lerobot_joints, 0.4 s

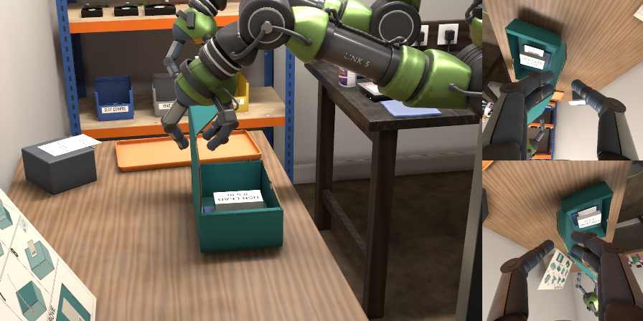R joints 9 -3 115 21 -70 -164, 517 -180 227, 9 50 -86, -97 22 2, 26, tips 0 -22 146, 12 21 147, -12 20 147. L joints -1 -6 119 7 -67 -152, 512 143 226, 14 -42 -90, 95 30 1, 26, tips 0 22 145, 12 -21 147, -12 -21 146. Torso joints 780. Base. Camera 513 1135 596, -6 -92 -38, -100 8 -2
{"right_j1.pos": 8.9, "right_j2.pos": -2.8, "right_j3.pos": 115.4, "right_j4.pos": 21.2, "right_j5.pos": -69.9, "right_j6.pos": -163.8, "right_grip.pos": 20, "right_thumb_x.pos": 0.0, "right_thumb_y.pos": -22.1, "right_thumb_z.pos": 145.6, "right_index_x.pos": 11.5, "right_index_y.pos": 20.7, "right_index_z.pos": 146.6, "right_middle_x.pos": -11.5, "right_middle_y.pos": 20.5, "right_middle_z.pos": 146.6, "left_j1.pos": -1.0, "left_j2.pos": -5.6, "left_j3.pos": 119.0, "left_j4.pos": 7.0, "left_j5.pos": -66.7, "left_j6.pos": -151.8, "left_grip.pos": 21, "left_thumb_x.pos": 0.0, "left_thumb_y.pos": 22.4, "left_thumb_z.pos": 145.0, "left_index_x.pos": 11.5, "left_index_y.pos": -20.9, "left_index_z.pos": 146.5, "left_middle_x.pos": -11.5, "left_middle_y.pos": -20.9, "left_middle_z.pos": 146.4, "t1.pos": 780.1, "forward.pos": 0.0, "left.pos": 0.0, "turn_left.pos": 0.0}

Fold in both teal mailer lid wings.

{"right_j1.pos": 4.0, "right_j2.pos": -2.2, "right_j3.pos": 113.7, "right_j4.pos": 18.7, "right_j5.pos": -67.3, "right_j6.pos": -163.2, "right_grip.pos": 21, "right_thumb_x.pos": 0.0, "right_thumb_y.pos": -22.6, "right_thumb_z.pos": 145.5, "right_index_x.pos": 11.5, "right_index_y.pos": 20.9, "right_index_z.pos": 146.5, "right_middle_x.pos": -11.5, "right_middle_y.pos": 20.4, "right_middle_z.pos": 146.7, "left_j1.pos": 0.9, "left_j2.pos": -5.5, "left_j3.pos": 117.0, "left_j4.pos": 12.5, "left_j5.pos": -64.9, "left_j6.pos": -155.0, "left_grip.pos": 21, "left_thumb_x.pos": 0.0, "left_thumb_y.pos": 22.3, "left_thumb_z.pos": 145.0, "left_index_x.pos": 11.5, "left_index_y.pos": -21.0, "left_index_z.pos": 146.5, "left_middle_x.pos": -11.5, "left_middle_y.pos": -21.0, "left_middle_z.pos": 146.4, "t1.pos": 780.2, "forward.pos": 0.0, "left.pos": 0.0, "turn_left.pos": 0.0}
